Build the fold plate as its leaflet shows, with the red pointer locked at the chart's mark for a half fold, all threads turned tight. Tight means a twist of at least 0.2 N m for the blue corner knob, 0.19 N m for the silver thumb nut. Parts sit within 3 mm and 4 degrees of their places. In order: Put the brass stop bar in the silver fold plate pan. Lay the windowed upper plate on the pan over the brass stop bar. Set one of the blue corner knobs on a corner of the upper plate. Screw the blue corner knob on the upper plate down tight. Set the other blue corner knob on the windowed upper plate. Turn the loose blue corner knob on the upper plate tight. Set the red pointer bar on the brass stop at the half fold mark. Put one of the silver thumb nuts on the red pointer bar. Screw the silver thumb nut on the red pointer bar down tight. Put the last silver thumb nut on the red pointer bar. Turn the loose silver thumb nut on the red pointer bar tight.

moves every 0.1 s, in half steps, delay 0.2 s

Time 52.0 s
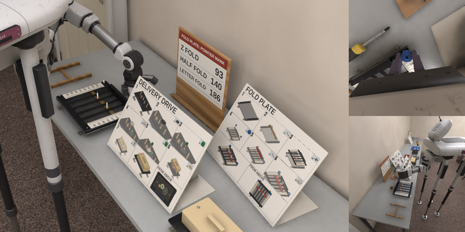C537 R467775614500600499518499402027e395679655

R503500501499520498500
R500500500500506500500
hold
hold
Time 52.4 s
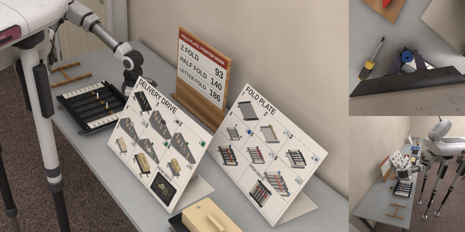C537 R468775614501600499487499401035e396677655

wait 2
R500500500500452500500
R500500500500406500500e488518504
R500500500500384500500
R500500500500382500500
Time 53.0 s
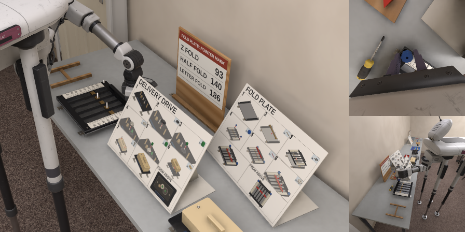C537 R468775614500600499509499400035e395679655

R500500500500382500500
R499500498499382498500
R500500500499382498500
R500500500500382500500e488524504
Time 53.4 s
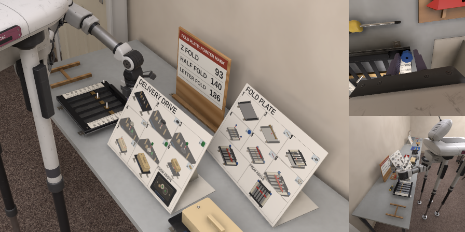C537 R468775614501600500574499432035e394681655

R500500500500382500500
R500500500500382500500
R500500500500382500500
R500500500500382500500
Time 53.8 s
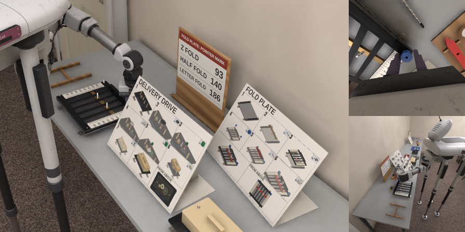C537 R468775614501600500599499511035e392686656

R500500500499382498500
R498500501499382498500e488530499
R498500501500382500500
R500500500500382500500
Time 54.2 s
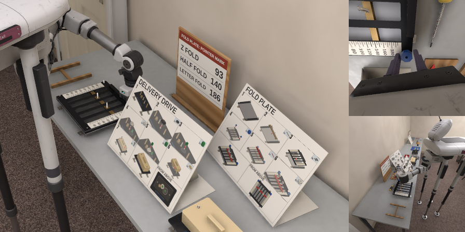C537 R468775614501600500557499582035e391689656

R500500500500382500500
R500500500500382500500e490534498
R500500500500382500500
R500500500500382500500
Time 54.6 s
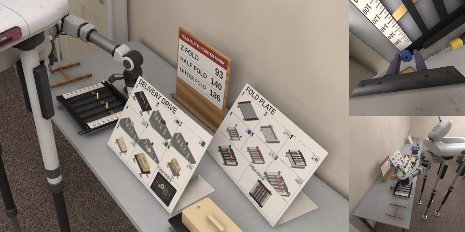C537 R468775614501600500475500597035e389695656

R499502498500382500500
R500500500500388500465
R500500500500418500500
R500500500500452500500
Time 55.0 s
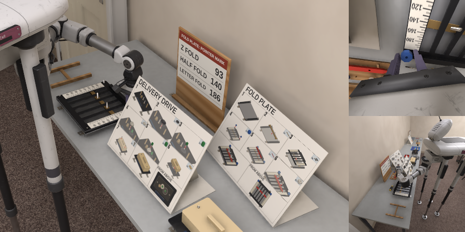C537 R468775614500600500411501545035e388702655

R500500500500480500500
R500500500500494500500
hold
hold
